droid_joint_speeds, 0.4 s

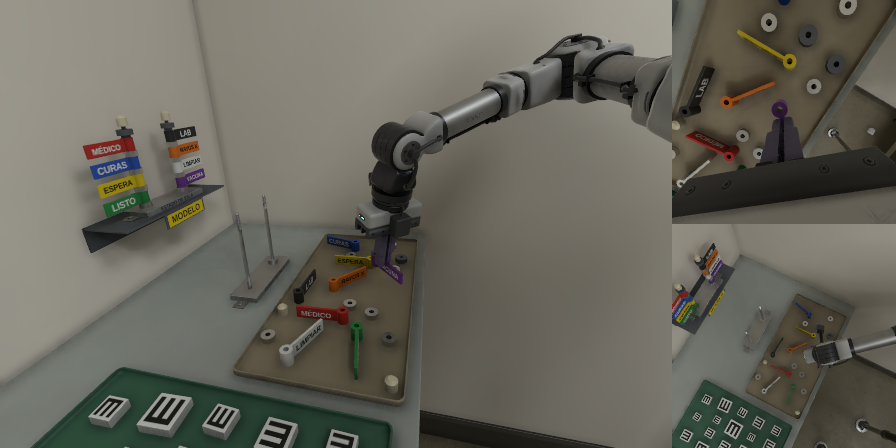R joints 53 100 -103 129 -101 74 91, 643 55 73, 17 -4 -98, -22 -98 0, 4. Torso joints 658. Camera 256 467 381, 73 -57 -38, -63 -78 -5

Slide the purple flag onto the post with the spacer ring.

[-0.16, 0.06, 0.33, -0.63, 0.55, 0.01, -2.25, 1.00, 0.000]
